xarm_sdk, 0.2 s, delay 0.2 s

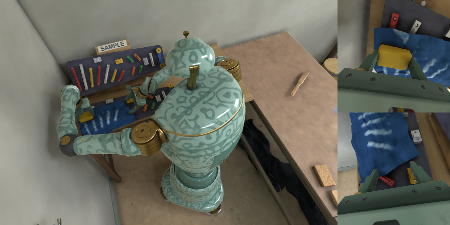R 445 119 95, 39 56 -73, 89 -42 15, 79. L 548 342 111, 1 0 -100, -36 -93 0, 72. Base. Camera -275 400 1120, 43 -34 -84, -68 -74 -5
right.set_servo_cartesian([444.5, 119.5, 95.1, 168.3, -41.9, 72.8])
right.set_gripper_position(610)
left.set_servo_cartesian([548.2, 342.1, 110.6, 179.9, -0.4, -21.4])
left.set_gripper_position(555)
base.move(0.0, 0.0, 0.0)

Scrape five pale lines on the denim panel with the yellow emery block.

right.set_servo_cartesian([444.7, 117.9, 87.8, 165.1, -40.1, 75.2])
right.set_gripper_position(612)
left.set_servo_cartesian([554.5, 334.8, 92.9, 179.5, -0.2, -24.1])
left.set_gripper_position(480)
